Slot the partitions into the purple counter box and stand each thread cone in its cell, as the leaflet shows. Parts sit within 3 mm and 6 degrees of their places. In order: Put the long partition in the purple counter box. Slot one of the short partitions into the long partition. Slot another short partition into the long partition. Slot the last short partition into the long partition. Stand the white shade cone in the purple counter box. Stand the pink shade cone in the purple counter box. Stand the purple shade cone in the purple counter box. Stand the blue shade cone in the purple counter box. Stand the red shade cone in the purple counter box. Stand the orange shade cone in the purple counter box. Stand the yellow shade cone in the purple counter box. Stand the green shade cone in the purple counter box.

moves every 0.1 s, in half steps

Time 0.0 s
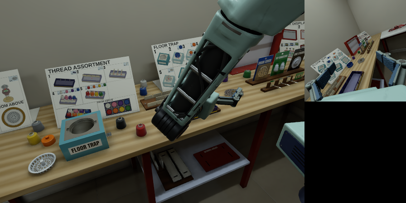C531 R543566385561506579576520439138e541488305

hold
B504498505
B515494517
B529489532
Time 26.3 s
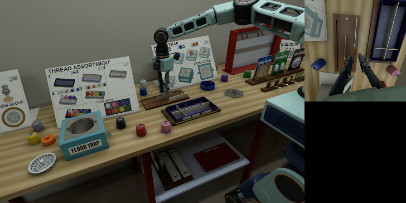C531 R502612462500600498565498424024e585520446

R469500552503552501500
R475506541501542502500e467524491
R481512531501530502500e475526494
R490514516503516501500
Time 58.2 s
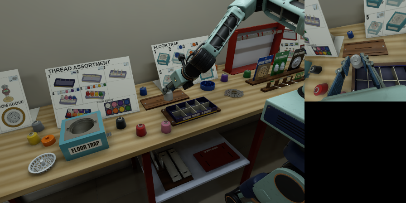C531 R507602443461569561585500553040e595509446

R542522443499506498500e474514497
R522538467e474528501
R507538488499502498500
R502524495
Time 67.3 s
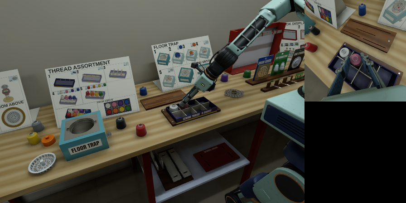C531 R527618442446581524542500591039e632512450

R500514500
hold
hold
R500500500500500500500
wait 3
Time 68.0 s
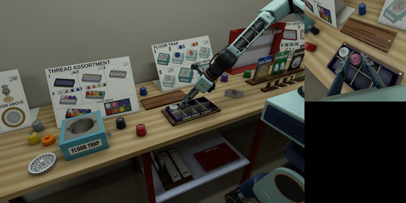C531 R527620442446581525542500591039e632514450

R500500500500500500510
R500502500
R502502499
R502500499499500498500
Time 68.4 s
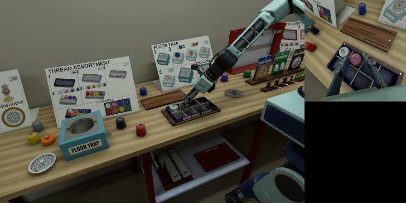C531 R527620441446581525542500591050e632514450

hold
hold
hold
hold
R500480500
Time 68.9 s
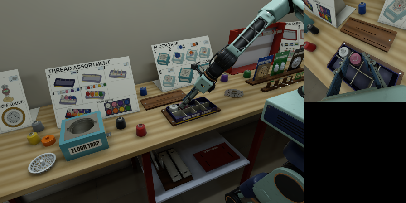C531 R527619441447581524542500591050e632513450

R501456502
R512438512500504500500
R525434526501510502518e533434467
R548456546501518502500e550458470
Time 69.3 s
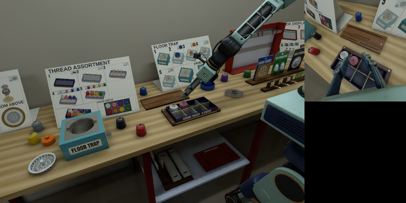C531 R530608444448581527545500589052e635500445

R567484563500526500500e560482476
R576498573500530500500e563496479
R576500573503528501500
R578500572503528501500
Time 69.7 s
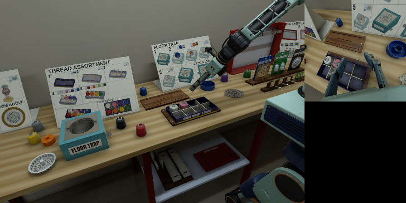C531 R545606459453580537562500579068e648498439

R579500574500530500500
R577500574500530500500e545500479
R575500571502530499500
R577502570502530499500
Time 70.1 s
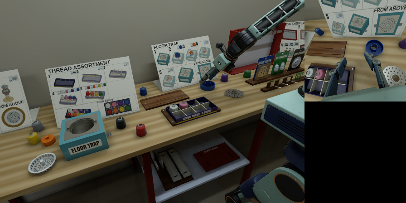C531 R562606474463580546578500563068e658497434

R576500573503530501500
R575500571503528501500e530506484
R577500570502528499500e525506486
R577500570500530500500e519504489
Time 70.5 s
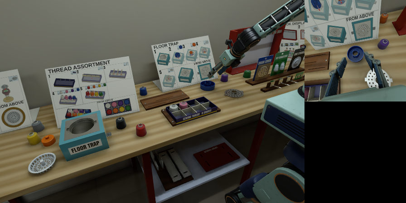C531 R579606490473580554590500545068e665498431

R576500573502530499500e516504492
R577500570502530499500
R577500570503530501500
R571500566503526501500e508508498
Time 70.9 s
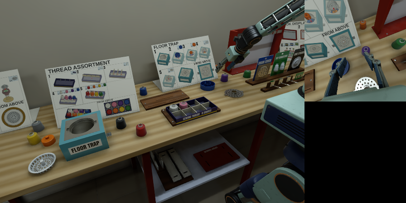C531 R596606506486579560597500523068e667498429

R563502559502524499500e506512504
R543512544500518500500
R522522532500510500500
R508524518
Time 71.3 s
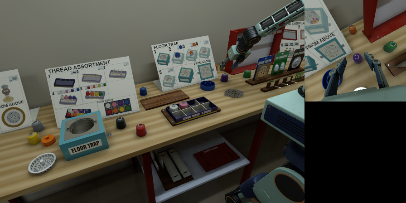C531 R606609516493579561599500510068e668502431

R502516508
hold
R498502501
hold
hold
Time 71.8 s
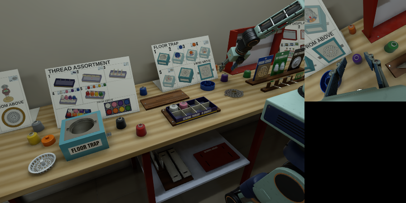C531 R606611517494579561599500510068e668504432

hold
R502514504
R502528508
R501536511
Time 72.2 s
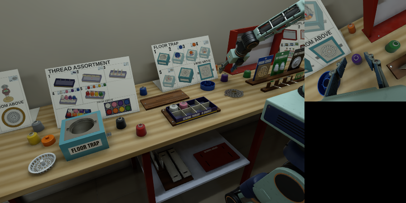C531 R606615518494579561599500510068e668506433

R501536511e502540514
R498528510e501536513
R500520509e497518508
R500510504e497506504
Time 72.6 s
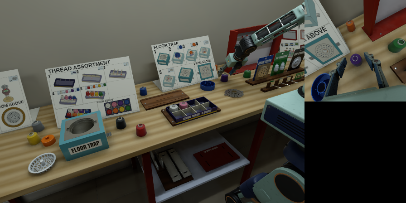C531 R606620520494579561599500510068e667513436

hold
hold
R500500500502502499462
hold
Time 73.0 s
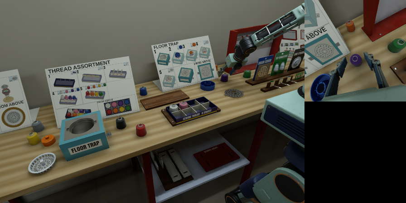C531 R606620520494578562600500510062e667513436

R499500498500500500500
hold
hold
hold
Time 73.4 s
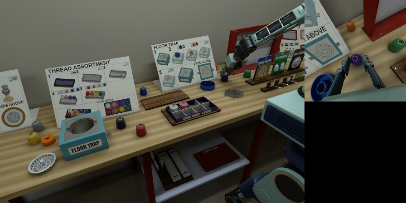C531 R606620520494578562600500510039e667513436

hold
hold
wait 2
R500478500
R499452498
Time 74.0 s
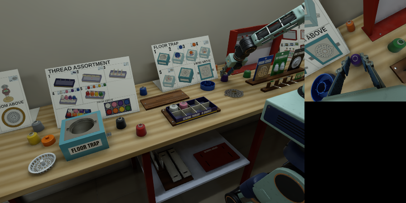C531 R606619520494578562600500510039e667512436

R491430491500496500500e496440478
R479422479500490500500e495434471
R460436457500482500500e496440469
R441458435500474500500e499456474
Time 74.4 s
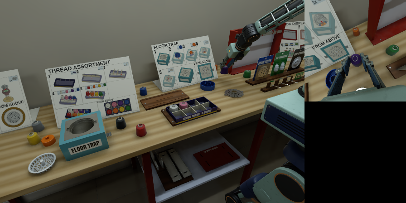C531 R603605517491578562599500515039e666498430

R429480423500468500500e500474482
R427496419497466499500e499484489
R426502418498466501500e499492494
R426502418498466501500e497494499
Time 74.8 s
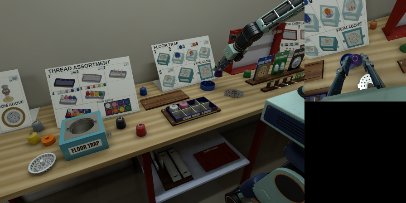C531 R586601498475579557592499540039e666494427

R426500418498466501500e495494503
R426500418500466500500e489494505
R429500419500466500500e486496507
R429500419498466501500e481498511
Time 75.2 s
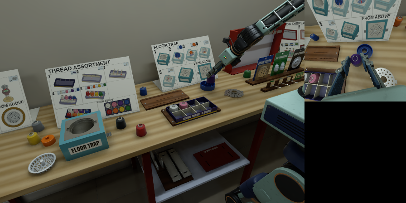C531 R570601480462579549578499562039e664493428

R426502418498466501500e476498516
R426502418498466501500e471498518
R428500417500466500500e466498518
R429500419500466500500e461498520
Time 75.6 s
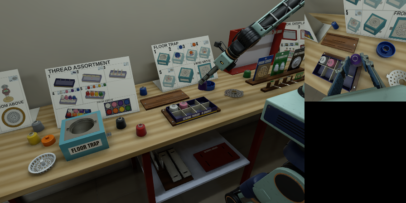C531 R554601462451579537560500580039e658493432

R433504423498468501500e460504523
R439510431498470501500e462512527
R460524452500480500500e474532530
R480536476500490500500
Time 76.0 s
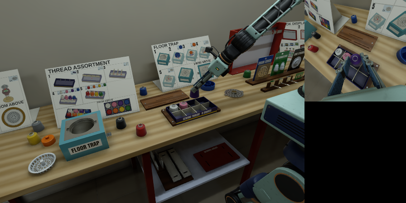C531 R542603448445579527543500590039e650496438

R491532491
R499520498
R500508500
hold
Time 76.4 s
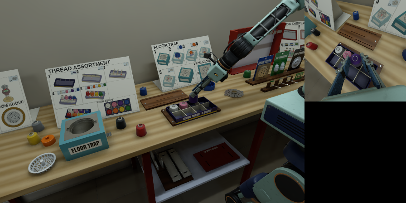C531 R540609446444579525541500591039e650503441

hold
hold
R500514500
R500530500
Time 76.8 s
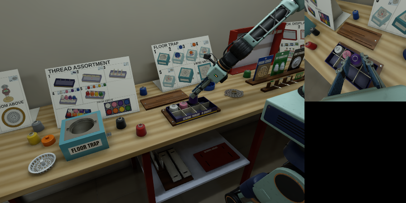C531 R540610446444579525541500591039e649504442

R500538500
R502538499
R502532499
R500524500
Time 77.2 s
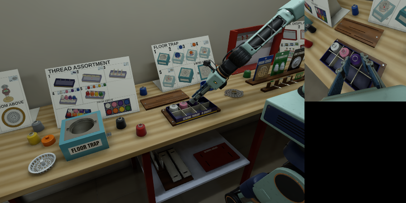C531 R540618446444579525541500591039e650513445

R500512500
hold
hold
R500500500500500500500
hold
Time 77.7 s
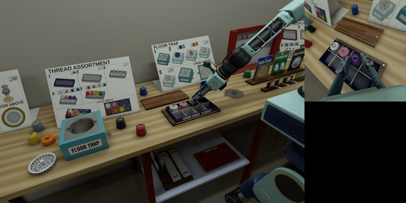C531 R540619446444578526541500591039e650515446

hold
hold
R500500500500500500511
R500502500499500498500
